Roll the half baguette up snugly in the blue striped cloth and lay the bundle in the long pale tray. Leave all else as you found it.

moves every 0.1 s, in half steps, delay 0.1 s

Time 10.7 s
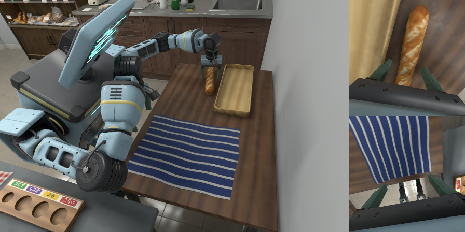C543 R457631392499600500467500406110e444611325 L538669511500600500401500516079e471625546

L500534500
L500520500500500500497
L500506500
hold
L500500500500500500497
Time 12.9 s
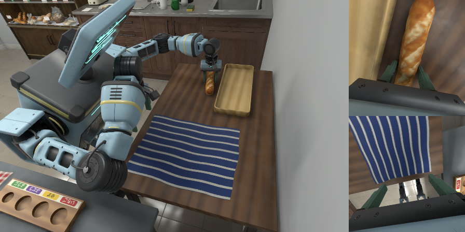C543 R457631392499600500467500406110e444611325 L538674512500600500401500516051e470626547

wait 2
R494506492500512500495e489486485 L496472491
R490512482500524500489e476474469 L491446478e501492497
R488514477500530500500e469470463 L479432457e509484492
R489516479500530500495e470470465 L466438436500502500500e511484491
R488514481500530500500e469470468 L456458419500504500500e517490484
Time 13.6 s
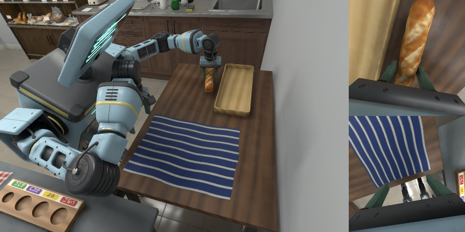C543 R455634388499600499448499414094e438605318 L534662503501600500401501517051e472623545

R488512481502530499495e467470469 L452482408500504500500e520496481
R489514479502530499500e466472471 L450498404501504502500
R489514479500530500495e467472475 L449502402499506503500
R489514479500530500500e471480478 L449502402498506501500
R487514480500528500494e478496479 L449500402500504500500
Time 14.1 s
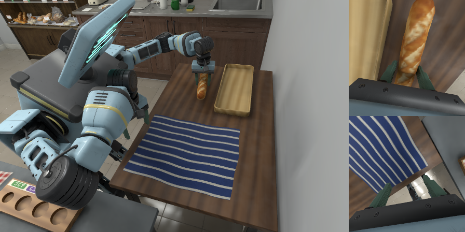C543 R452638383499600500428500430084e430598310 L522660479500600500402500521051e478624538

R487514480500528500500 L449500402500504500500
R489516479500530500495 L449502402498506501500
R489516481500530500500 L447504403498506501500
R488514481500528500495 L448502405500504500500
R487514480500528500500 L450500404500504500500e537496423
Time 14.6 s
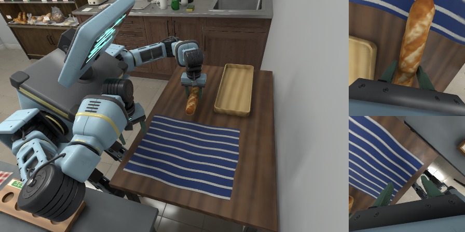C543 R448642378500600500412500453068e425599305 L508660452501600500403500525051e489625522

R489514479500530500494 L449500402498506501500e533488420
R489514479500530500500 L449500402e529486416
R488514481500530500495 L450502404500504500500e525490411
R488514481500530500500 L449502402500506500500e520494400
R489514479500530500495 L449502402e514498400
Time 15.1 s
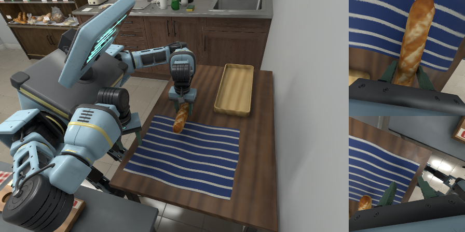C543 R445646373500600500402500479057e419601300 L495661426501600501404500529051e497622498

R489514479500528500500 L449502402500504500500e507498401
R487514480500528500495 L450502404500506500500e501496402
R487516480500530500500 L456508412498506501500e495500408
R487514480500530500494 L461516425498504501500
R489514481500528500500e474500485 L475532452
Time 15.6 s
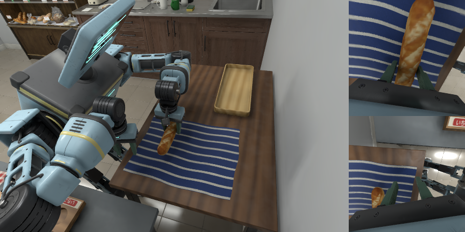C543 R441650366500600500401500510041e412603295 L481663398500600501406500534051e497622472

R489514481500530500495 L484544474
R488514481500530500500 L494548492
R488514481500526500500 L499544498
R493508488500516500500 L500526500
L500510500500500500516
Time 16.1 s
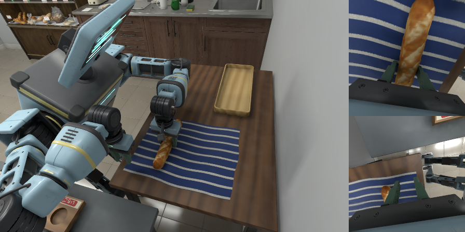C543 R439654362500600500406500533036e406604292 L479674395500600500406500534051e496628469

R500500500 L501500502
hold
hold
hold
hold
R502506514 L500472500
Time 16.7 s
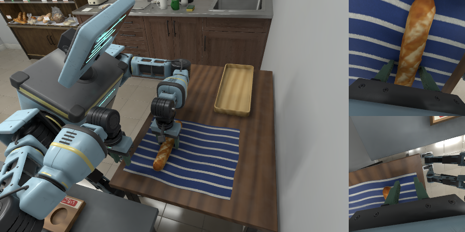C543 R439654361500600500406500534036e406604292 L479674395500600500406500534067e496628469

R506514530 L499446503500500500495
R507520543 L486436519
R509522551 L472446542500500500489e506460528
R508522555 L459470566e507468547
R508524555e554494540 L446494582500500500491e506488560
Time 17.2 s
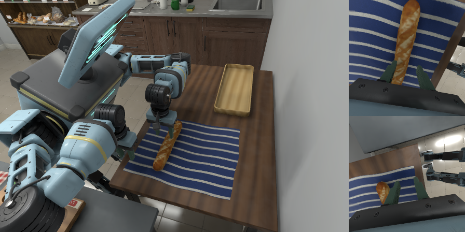C543 R440659373500600500406500534036e419604299 L473661403500600500406500534052e497620475

R510528553 L440506589
R508530549 L440510589501500502493
R504540535 L445526580
R503546523 L455538567
R502542510 L474550540
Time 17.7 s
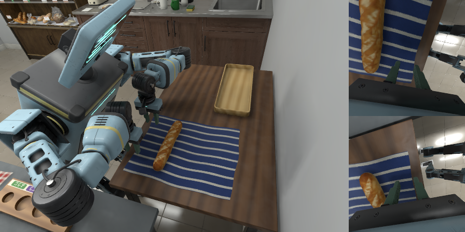C543 R442670384500600500406500534036e430607308 L458667426501600500406501534036e497623490

R501532502 L490550513
R499518498 L498532501
hold
hold
L500500500
R502502499 L502502499
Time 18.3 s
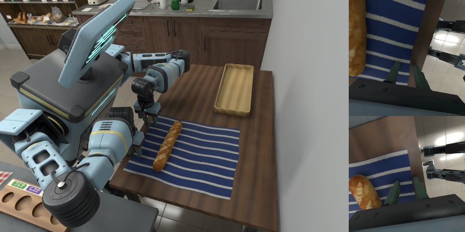C543 R442673384500600500406500534036e431610308 L457673427500600500406500534036e497628492

R502512499 L504514498
R502522499 L504522498
R502518499 L502518499
R500510500 L502512499
L502510499
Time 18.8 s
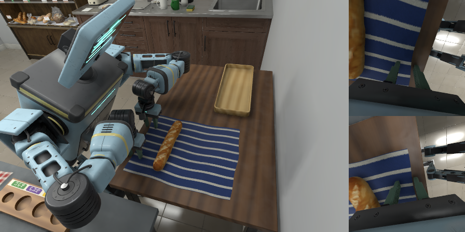C543 R442676384501600500406500534036e431612308 L458675427501600500406501534036e497629492

L502506499
L502504499
R502506499500500500488 L502504499501500502488
R504504498 L504504498
R506504498501500502481 L506504498500500500480
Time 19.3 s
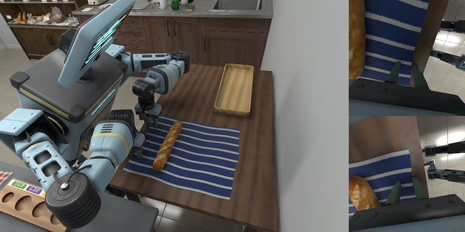C543 R443676384501600500406501534024e432612308 L458675426500600500406500534024e497629492

R506504498 L506504498
R503504497501500502494 L506504499501500502494
R507504497501500502494 L510504498501500502494
R507504497 L507504497501500502495
hold
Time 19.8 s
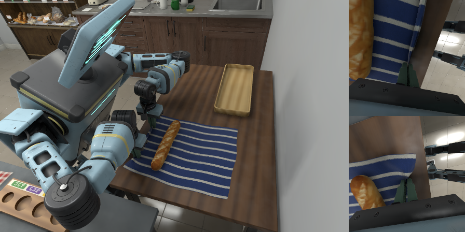C543 R444676383500600500406500534005e431613308 L460675426500600500406500534002e497629493

hold
R502504499498500501490
hold
R499506498500500500500
hold
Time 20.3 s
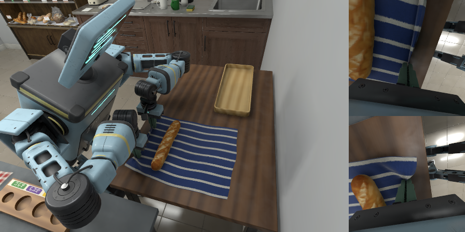C543 R445676383500600500406500534002e431612308 L460675426500600500406500534002e497629493

hold
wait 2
R508484494 L512484497
R518460490 L525462492
R529446487 L536448487
R539446485 L543446484501500497500
